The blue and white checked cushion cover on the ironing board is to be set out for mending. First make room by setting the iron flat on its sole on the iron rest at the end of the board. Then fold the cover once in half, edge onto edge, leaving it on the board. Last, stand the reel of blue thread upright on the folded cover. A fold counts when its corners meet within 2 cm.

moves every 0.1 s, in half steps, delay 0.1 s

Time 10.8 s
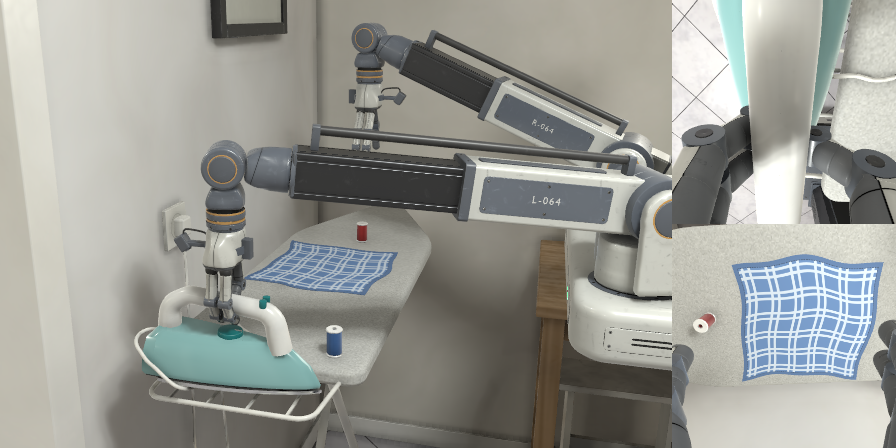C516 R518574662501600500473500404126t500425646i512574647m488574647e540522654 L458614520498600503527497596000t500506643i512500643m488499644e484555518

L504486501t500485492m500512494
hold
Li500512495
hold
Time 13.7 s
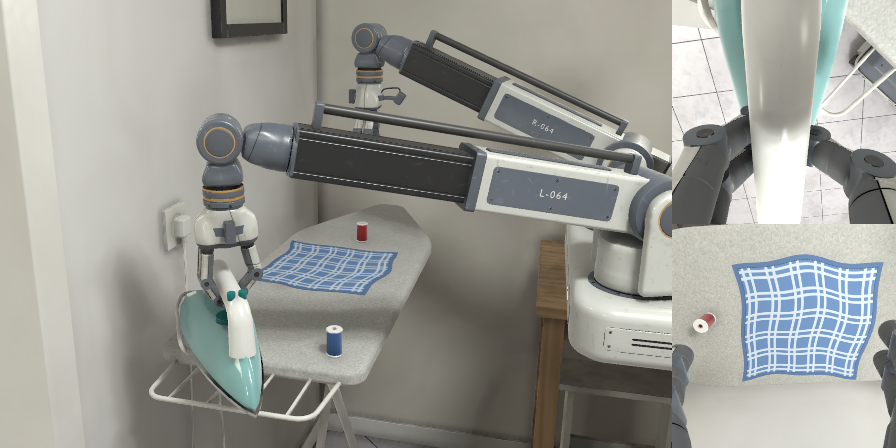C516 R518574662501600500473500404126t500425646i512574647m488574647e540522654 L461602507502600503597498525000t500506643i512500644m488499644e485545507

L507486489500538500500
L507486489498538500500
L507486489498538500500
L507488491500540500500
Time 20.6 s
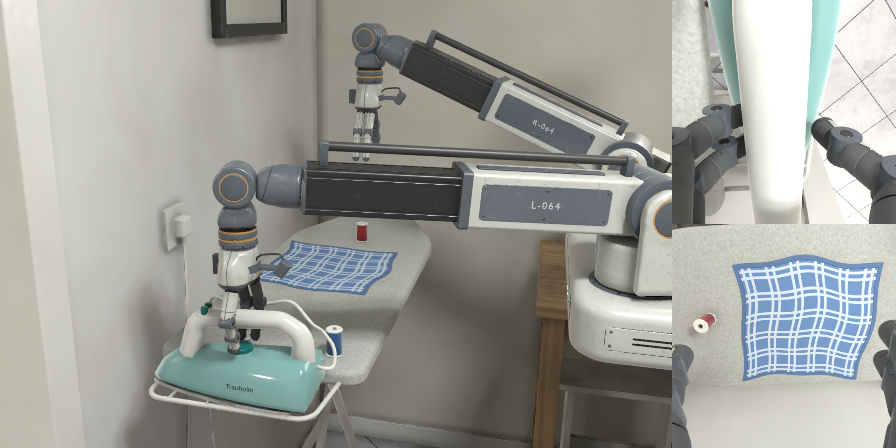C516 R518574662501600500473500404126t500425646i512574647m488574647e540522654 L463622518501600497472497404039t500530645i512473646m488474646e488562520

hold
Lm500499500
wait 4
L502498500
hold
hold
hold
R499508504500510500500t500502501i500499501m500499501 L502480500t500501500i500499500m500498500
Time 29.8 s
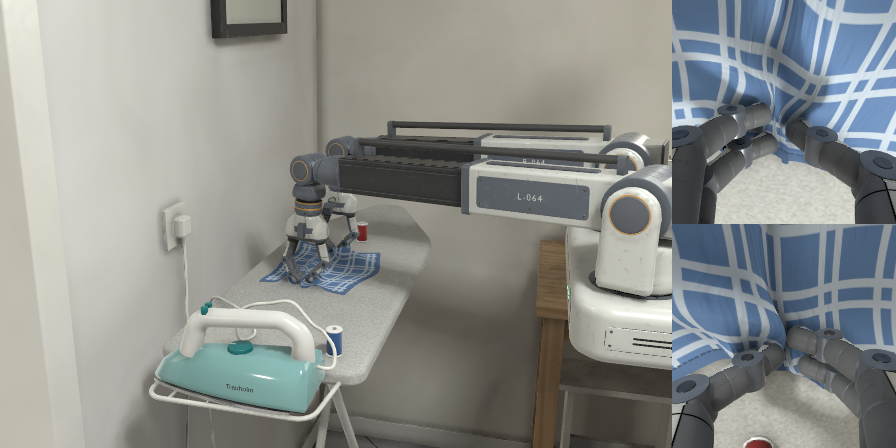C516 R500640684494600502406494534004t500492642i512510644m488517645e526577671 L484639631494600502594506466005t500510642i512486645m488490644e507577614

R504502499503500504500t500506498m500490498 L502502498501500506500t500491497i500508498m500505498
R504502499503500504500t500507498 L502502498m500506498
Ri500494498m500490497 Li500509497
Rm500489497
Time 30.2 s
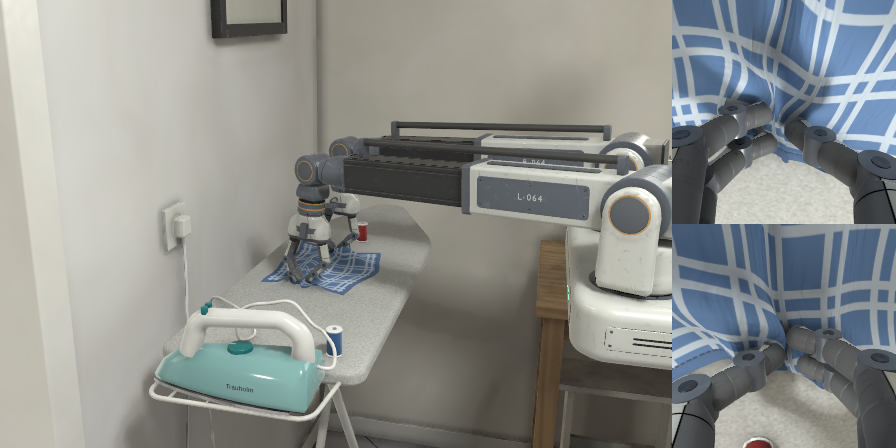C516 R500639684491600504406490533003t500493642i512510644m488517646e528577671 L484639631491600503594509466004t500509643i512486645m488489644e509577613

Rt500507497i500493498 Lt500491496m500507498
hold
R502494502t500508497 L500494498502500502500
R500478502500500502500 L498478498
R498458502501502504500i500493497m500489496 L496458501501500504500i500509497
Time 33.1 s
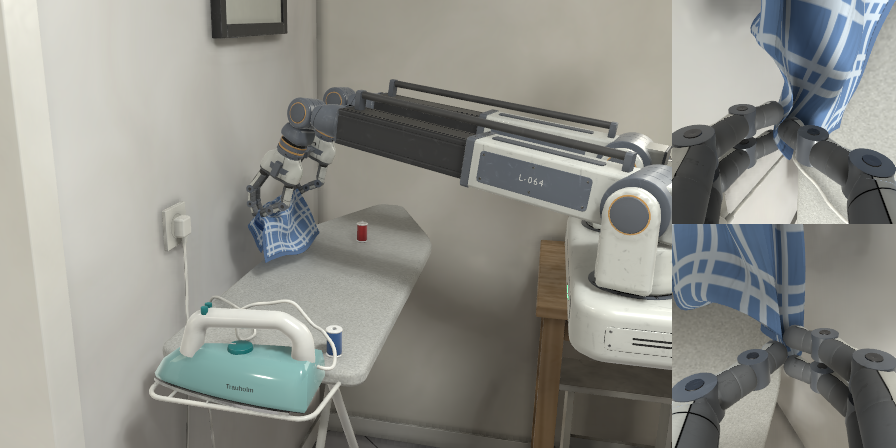C516 R477604694459590515416456531000t500494644i512508646m488507644e524552673 L460604641458589516584545470000t500505643i512492646m488491646e505552615

hold
hold
hold
hold
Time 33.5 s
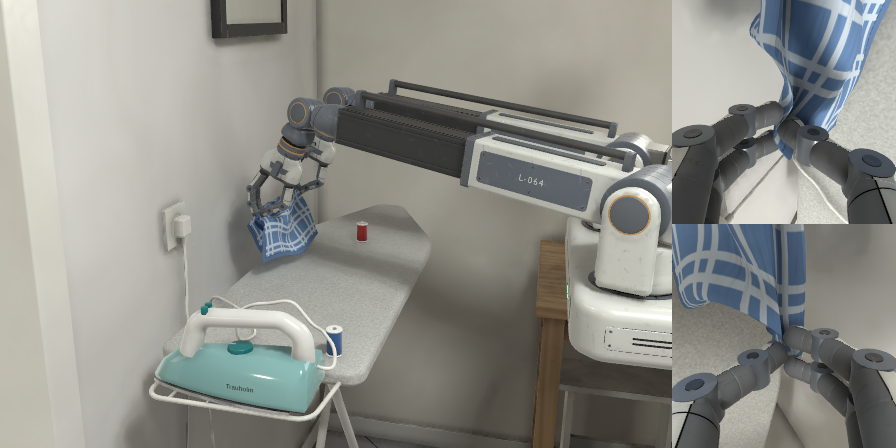C516 R477604694459590515416456531000t500494644i512508646m488507644e524552673 L460604641458589516584545470000t500505643i512492646m488491646e505552615

hold
hold
hold
hold
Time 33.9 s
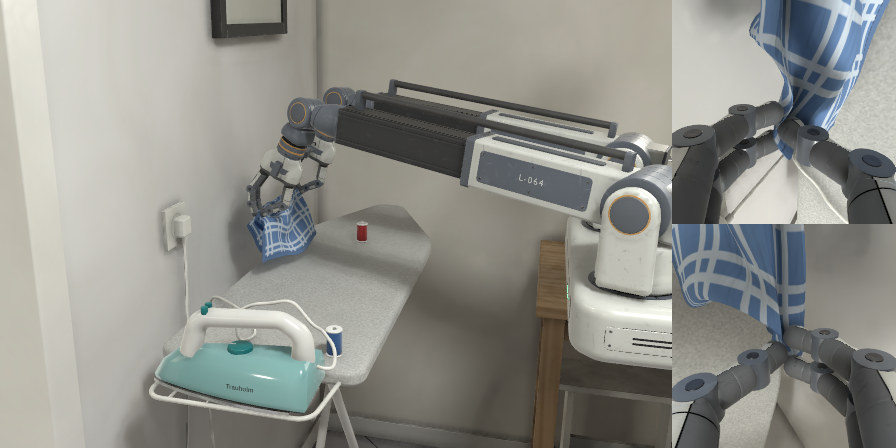C516 R477604694459590515416456531000t500494644i512508646m488507644e524552673 L460604641458589516584545470000t500505643i512492646m488491646e505552615

hold
hold
hold
hold
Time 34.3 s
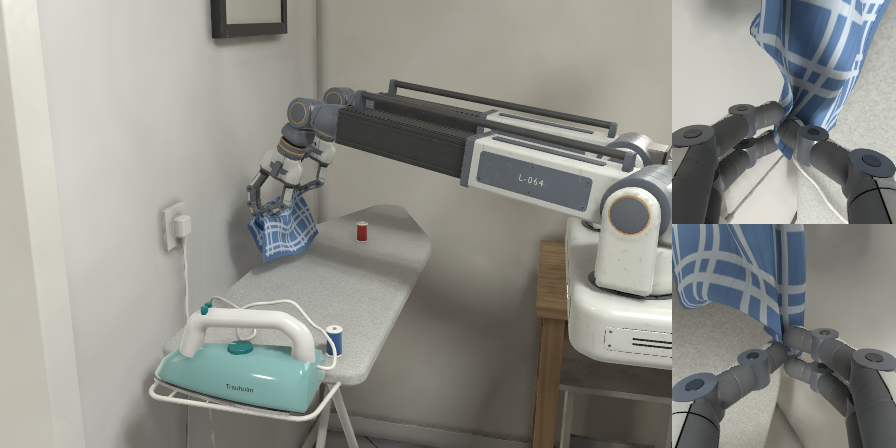C516 R477604694459590515416456531000t500494644i512508646m488507644e524552673 L460604641458589516584545470000t500505643i512492646m488491646e505552615

hold
hold
hold
hold
hold
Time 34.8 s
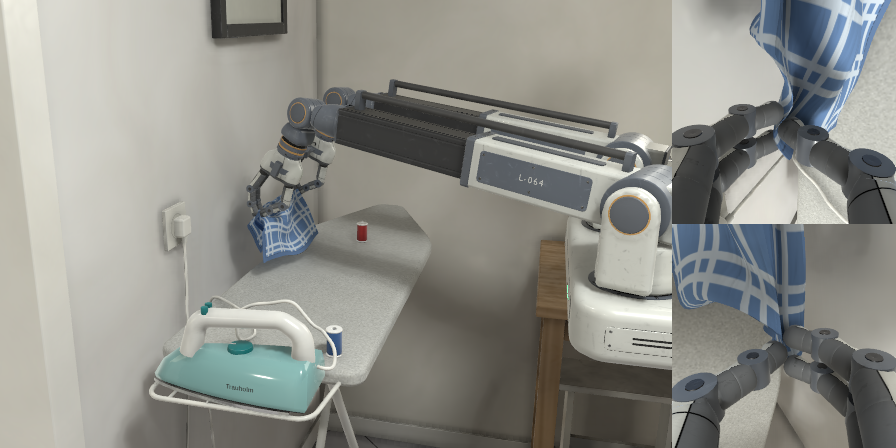C516 R477604694459590515416456531000t500494644i512508646m488507644e524552673 L460604641458589516584545470000t500505643i512492646m488491646e505552615

hold
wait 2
R515506494502500502500 L513506494500500502500
R531516488503500504500 L529514488
R544524482503500506500 L544522484501500504500
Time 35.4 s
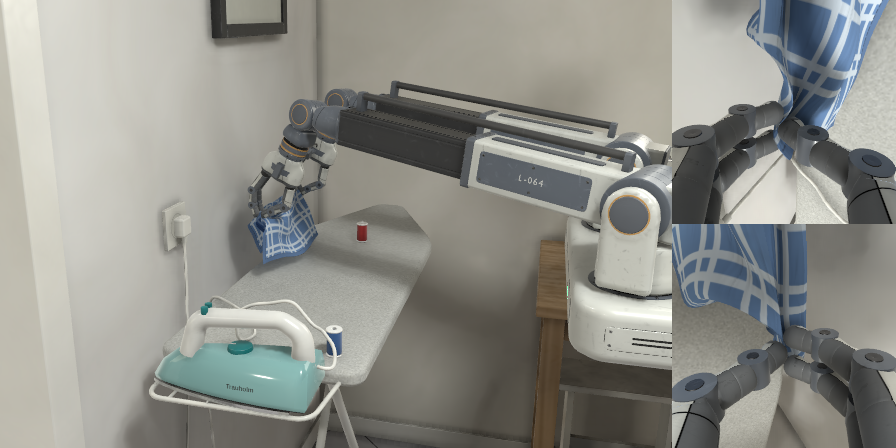C516 R479606693458589516416455530000t500494644i512508646m488507644e528554672 L463606640457589516584545470000t500505643i512492646m488491646e508554614

R550528481501500506500 L550526481501500506500
R552530481501500506500 L554532481501500506500
R552530481503500506500 L554532481503500506500
R552532479503500506500 L552532481503500506500
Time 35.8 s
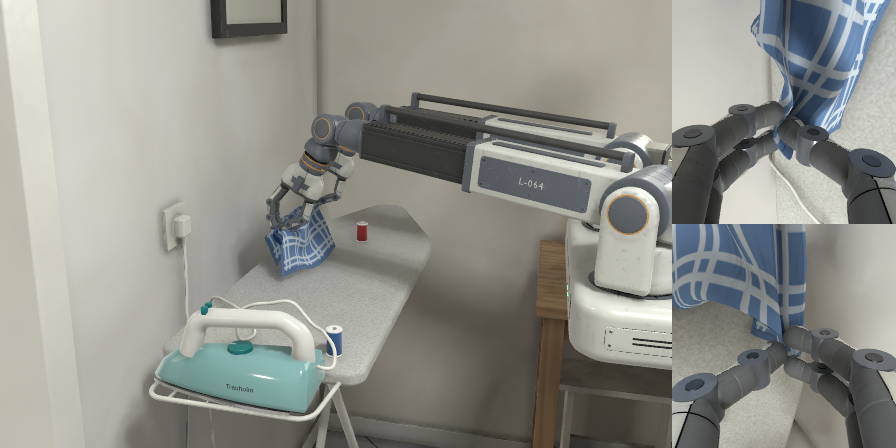C516 R490613689454587517418451530000t500494644i512508646m488507644e540561667 L473612636454587517582549471000t500505643i512492646m488491646e521561609

R550532479 L548532481
R546534482500500502500 L546534482500500502500
R544536484503500504500 L546534482501500504500
R544536484 L544536484
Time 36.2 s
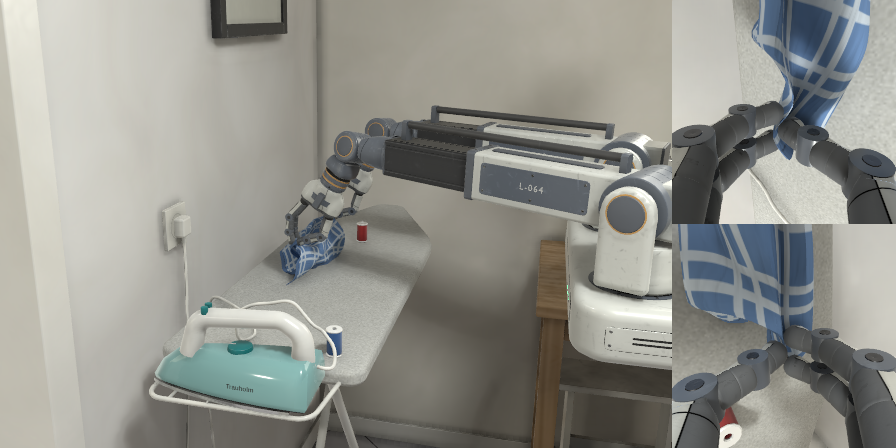C516 R499621685451586518420448529000t500494644i512508646m488507644e551568662 L483620632451586517580552471000t500505643i512492646m488491646e531568605

R542534482500500502500 L540534485502500502500
R536532485500500502500 L537532487
R531530488 L533530488500500502500
R529528490 L529530488
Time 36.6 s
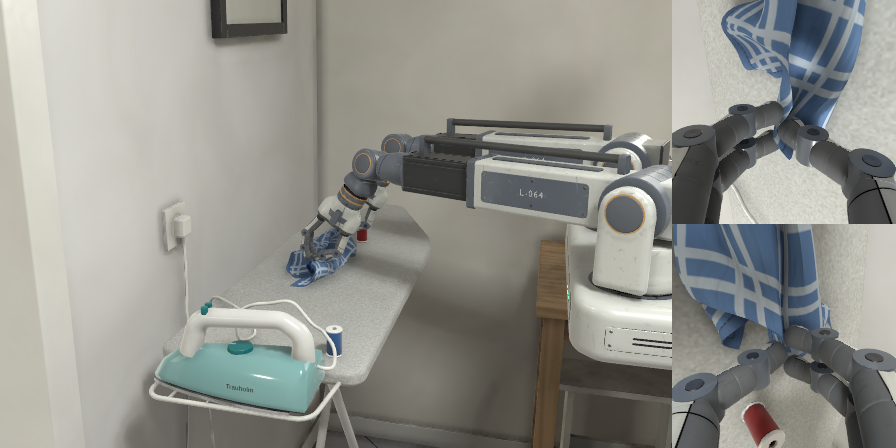C516 R506627683450585518420447529000t500494644i512508646m488507644e558573660 L490627630450585518580553471000t500505643i512492646m488491646e537573602

R527526490 L527528488
R525524489 L523524491
R519520491 L521520491
R511512494 L513510494
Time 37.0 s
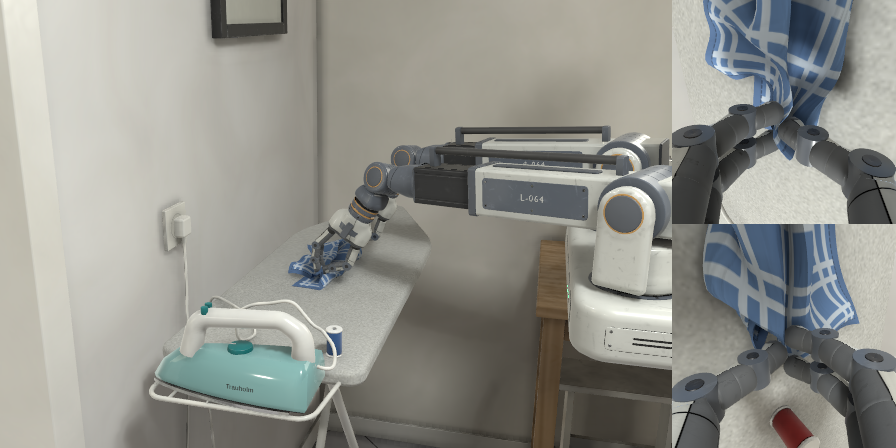C516 R512634681450585518420447529000t500494644i512508646m488507644e564579657 L495633628450585518580553471000t500505643i512492646m488491646e544579599

hold
hold
hold
hold
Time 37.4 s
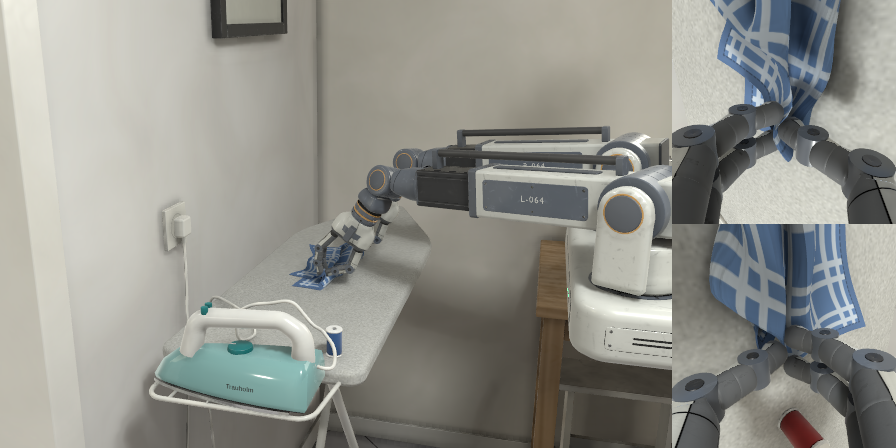C516 R512635681450585518420447529000t500494644i512508646m488507644e564580657 L496634628450585518580553471000t500505643i512492646m488491646e544580599

hold
hold
hold
R515490492499500496500 L513494492499500494500
R528484482497500492500 L526486482497500490500
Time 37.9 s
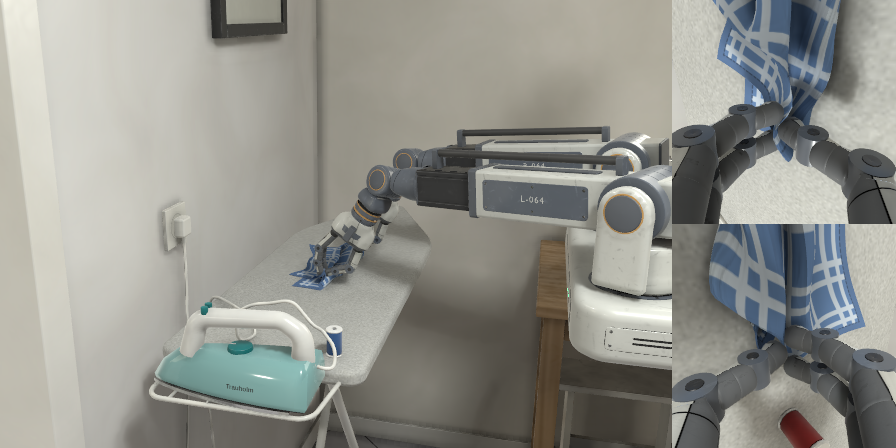C516 R512635681450585518420447529000t500494644i512508646m488507644e564580657 L496634627450585518580553471000t500505643i512492646m488491646e544580599

R537482475494500489500 L537482475496500488500
R539482473494500487500 L539482473496500486500
R536486471496500486500 L536486471494500487500
R534494467496500486500 L534492467494500489500
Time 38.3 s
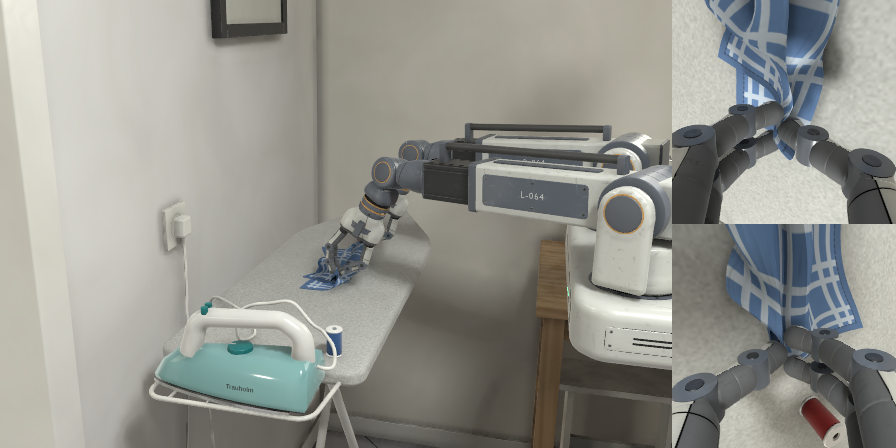C516 R521631675459590515415456531000t500494644i512508646m488507644e568574653 L505631622459590515585543469000t500505643i512492646m488491646e547574595

R528500466494500489500 L529500464496500488500
R523504465494500489500 L525506464496500488500
R521508463497500490500 L522508465497500490500
R521510463497500490500 L520510465497500490500
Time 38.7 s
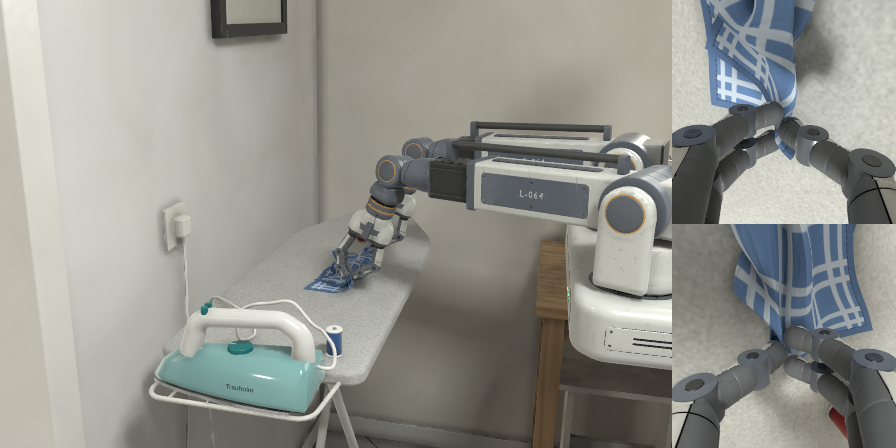C516 R526633668466593512412464532000t500494644i512508646m488507644e569574648 L510632615466593512588536468000t500505643i512492646m488491646e549574590

R520510467497500492500 L520510467497500492500
R515506474497500492500 L517506474497500494500
R510502485 L510502483497500496500
L503500494
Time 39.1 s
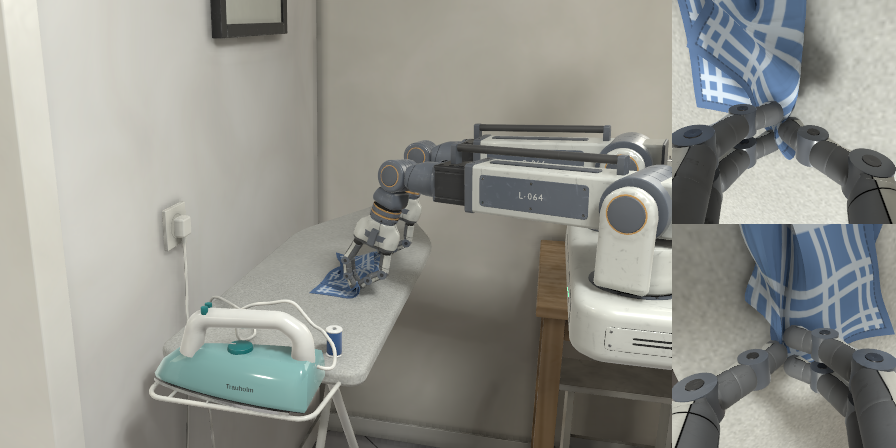C516 R530634662471595511411469533000t500494644i512508646m488507645e570574645 L513634609470595511589531468000t500505643i512492646m488491646e550574586

hold
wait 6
Rt500509496i500492497m500496498 Lt500493496i500506497m500508496
Rt500498499i500502499m500505500 Lt500504500i500497499m500498499
Rt500485501i500513501m500515502 Lt500517502i500487501m500488501
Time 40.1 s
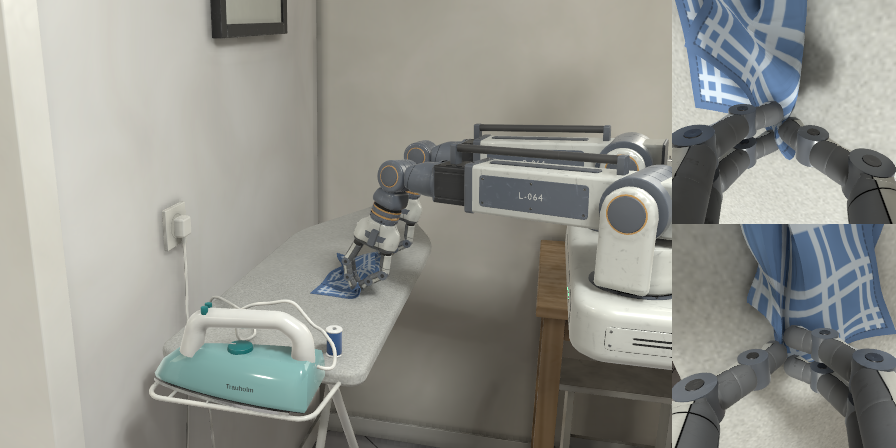C516 R530635662471595510411469533000t500494644i512508646m488507645e570574645 L513634609471595511589531467000t500505643i512492645m488491646e550575586

Rt500480502i500517501m500517502 Lt500521503i500484502m500484501
Rm500514502 Lt500518502i500486501m500486501
Lt500509500
Rt500497500 Lt500503500i500497500
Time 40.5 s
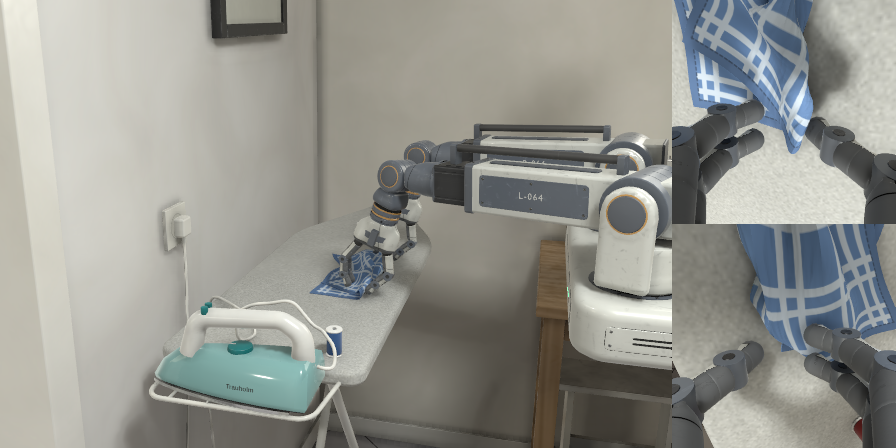C516 R530635662471595510411469533032t500475646i512524647m488524647e570574645 L513634609471595511589531467032t500526645i512476646m488476646e550575586

Rm500501500
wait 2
R506484497t500498500i500502500m500502500 L506484499t500502500i500498500m500498500
R510468497t500496500i500504500m500504500 L510470497t500504500i500496500m500496500
R512456496 L512458496
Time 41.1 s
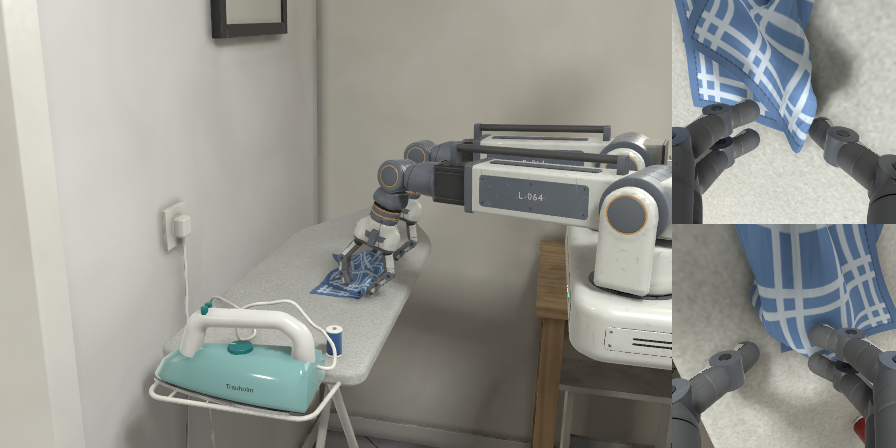C516 R530633662471595511411469533036t500473645i512526647m488526647e571572645 L514632609471595511589531467036t500527645i512474647m488474646e551572586

R510452497500500498500t500497500i500503500m500503500 L510450499500500498500t500503500i500497500m500497500
R500442498497500492500m500502500 L501440504497500492500
R490434501496500488500t500498500i500502500m500502500 L491434511496500488500t500501500i500498500m500498500
R483430506496500486500t500499500i500501500 L486430516494498487500t500501500
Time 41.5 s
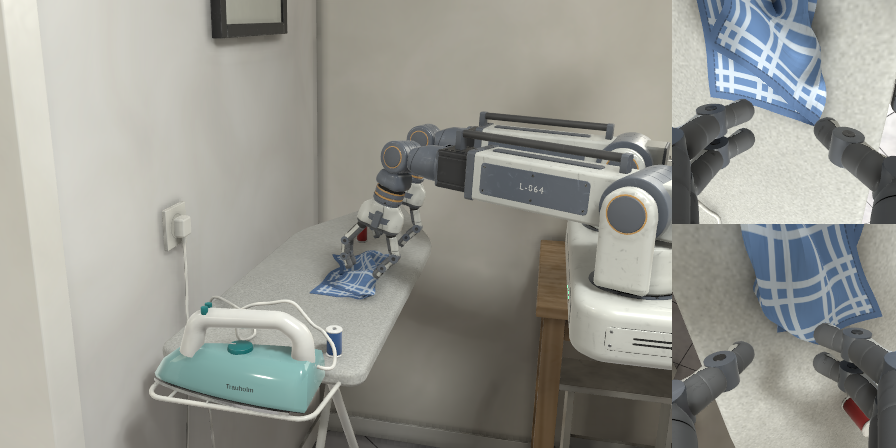C516 R531622662474596509410473533043t500470645i512529647m488529647e568563645 L515621610474596509590528467043t500531645i512471647m488471647e548562588

R483432506494500487500 L486432516494498487500i500499500
R486446504494500489500 L488446514496500488500
R490462501497500492500 L491464507497500492500
R496480501 L496482503
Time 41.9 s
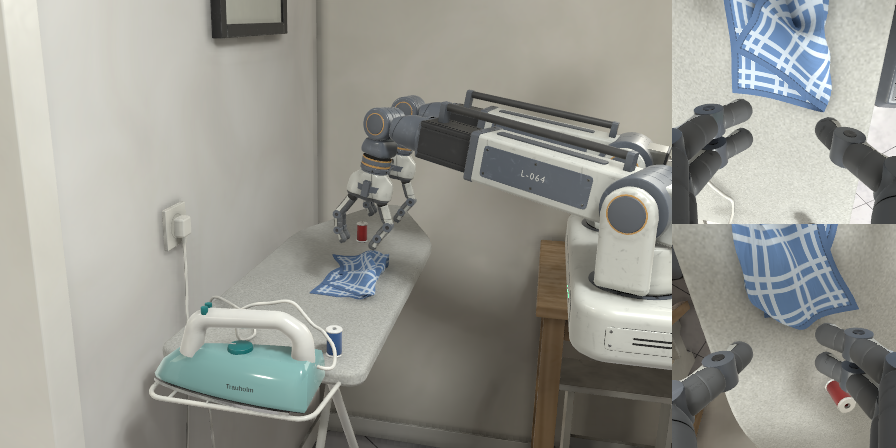C516 R528610663483598506408482534044t500469645i512530647m488530647e560553649 L512609613483598506592519467044t500531645i512470647m488470647e541552593

R500492500
hold
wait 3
R502500500
hold
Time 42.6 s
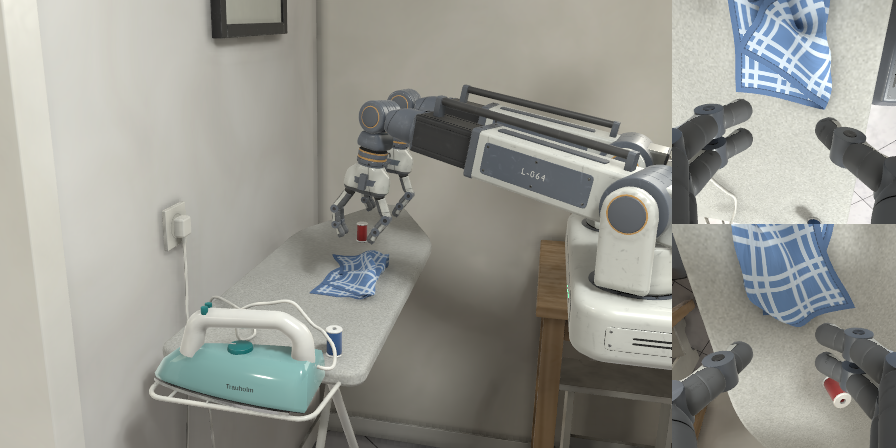C516 R527608663484598506407483534044t500469645i512530647m488530647e560552649 L512608613483598505593518467044t500531645i512470647m488470647e541552593

hold
hold
R502502498500488502500t500498500i500502500m500502500 L498498502
R501504496499476504500t500496500i500504500m500504500 L495502505
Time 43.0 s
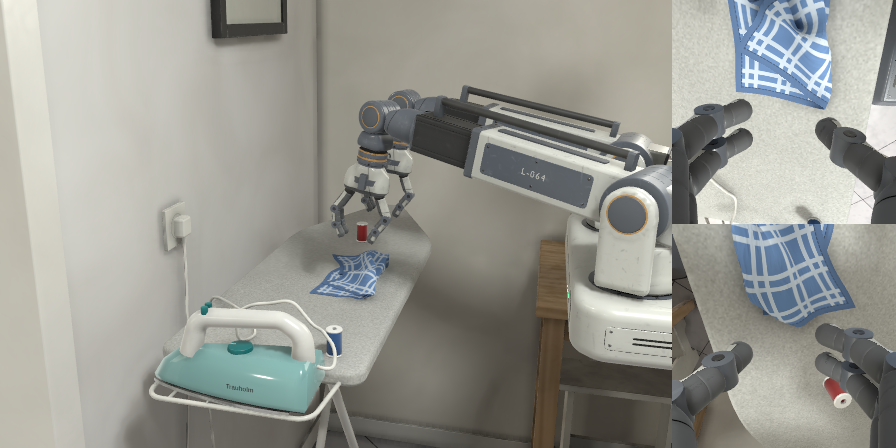C516 R527609663483598506407482531045t500469645i512530647m488530647e560553649 L512608613483598506593518467044t500531645i512470647m488470647e540552593

R501506496497468506500i500504500 L491504507
R501508496497464506500t500496500i500504500m500503500 L487506510
R503508496499462506500t500496500i500504500m500504500 L483508512502500502500
R501508494499460506500t500496500i500504500m500504500 L482510515
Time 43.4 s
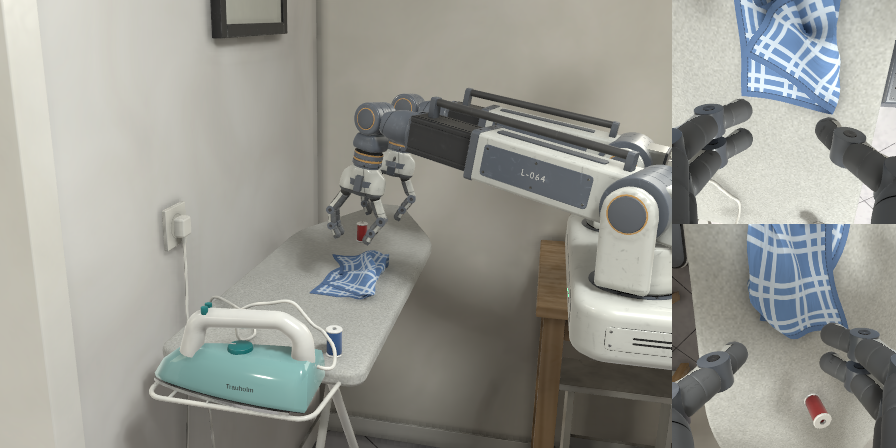C516 R527611662479598499403479510052t500465645i512534647m488534647e562554651 L509609615483598506593518467044t500531645i512470647m488470647e539553595

R501508494497460506500t500496500i500504500m500504500 L480510517
R501508496497462506500t500496500i500504500m500504500 L477512521500500502500
R503508496497462506500t500496500i500504500m500504500 L473514522501500504500
R503508496499462506500i500504500m500504500 L471516524
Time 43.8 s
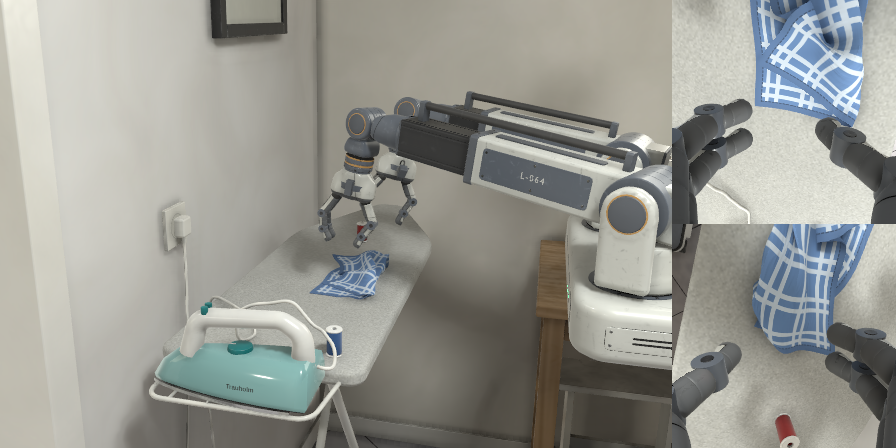C516 R527613661475597491405474483061t500460645i512538647m488538647e564556654 L504612619482598506592519467044t500531645i512470647m488470647e534555598

R501508496499462506500t500496500i500504500m500504500 L471516524503500504500
R501508496497462506500t500496500i500504500m500504500 L471514524
R501508496497462506500t500496500i500504500m500504500 L471514524
R501508496497462506500t500496500i500504500m500504500 L471516524501500504500
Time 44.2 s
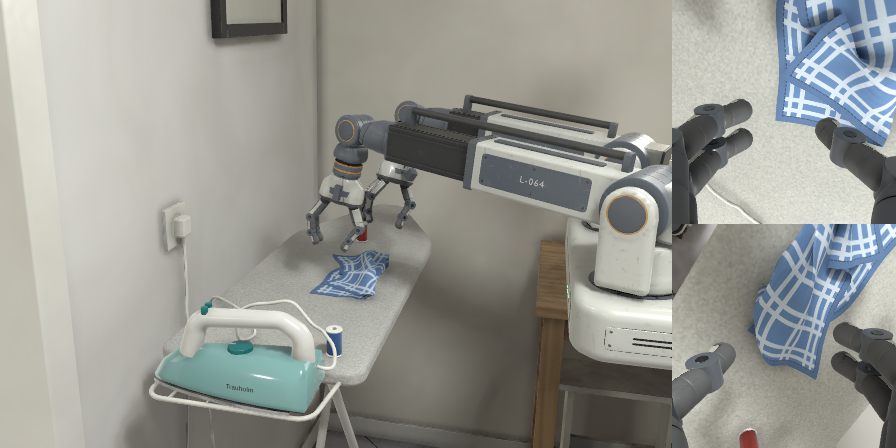C516 R528615660475595481416469455071t500455645i512543647m488543647e564560659 L497617625480598507592521467044t500531645i512470647m488470647e528559604

R501508496499462506500t500496500i500504500m500504500 L475514522
R501508494499462506500t500496500i500504500m500504500 L478510519
R501508494497462506500t500496500i500504500m500504500 L480508515502502502500
R501508494497462506500t500497500i500504500m500504500 L483508512
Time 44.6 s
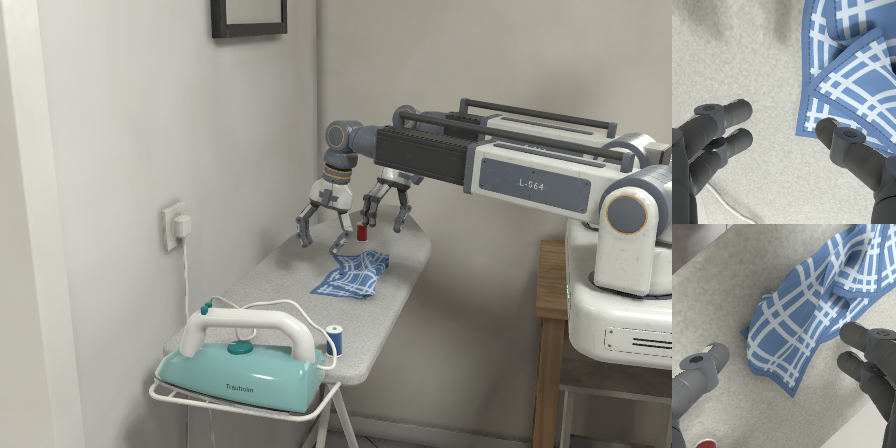C516 R528618659477593472434464434080t500451645i512548647m488548647e563562662 L491620630478597508591523467044t500531645i512470647m488470647e523562608

R501508496499462506500t500496500i500504500m500504500 L487508510500500502500
R501508496499464506500 L489506510
R501506496497468506500t500497500i500503500m500503500 L491502507
R501504496499476504500 L495500505502500502500
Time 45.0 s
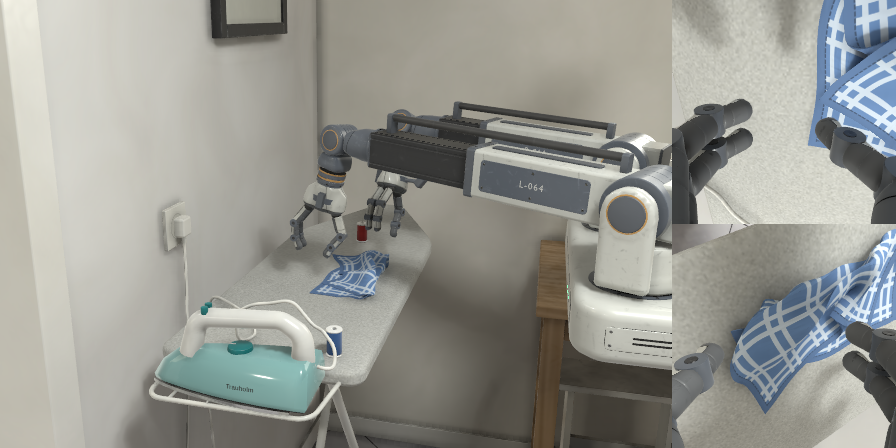C516 R528620658481592465455460420087t500447646i512551647m488551647e561564666 L488622632478597508591524467044t500531645i512470647m488470647e521563611

R501500496500486502500
hold
hold
hold
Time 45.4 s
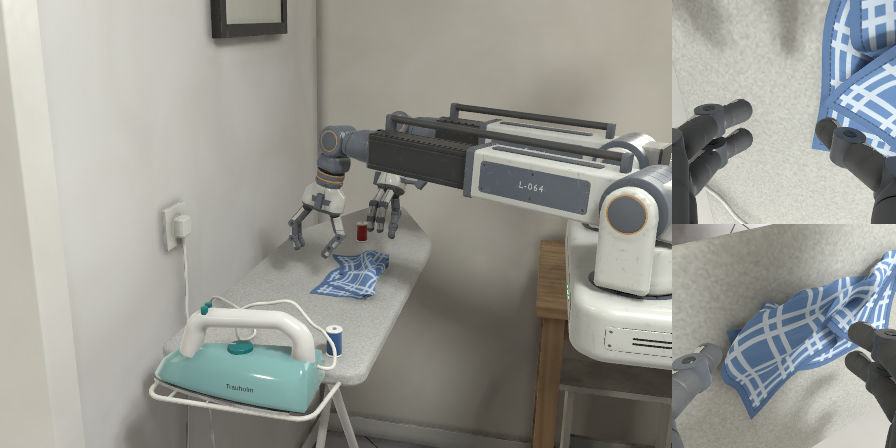C516 R528620658482591464460460418089t500446646i512553647m488552647e560565666 L488622632477597508591524467044t500531645i512470647m488470647e521564610

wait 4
R499512494 L502510498
R497530490 L503522496
R494540487 L505534495
R492538485 L505538493
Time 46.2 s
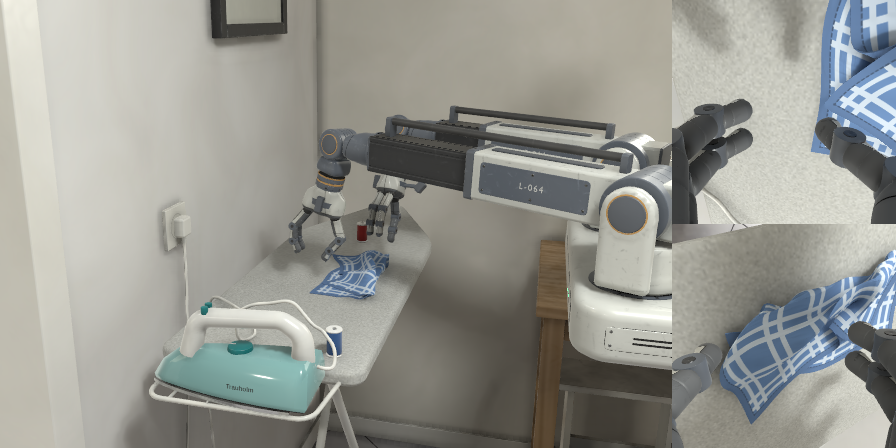C516 R527623657482591464460460418089t500446646i512553647m488552647e559567665 L488624632477597509591525467044t500531645i512470647m488470647e521566610

R490530487 L505534495
R490520489 L505530495
R489514491 L504524497
R489512491 L502518498
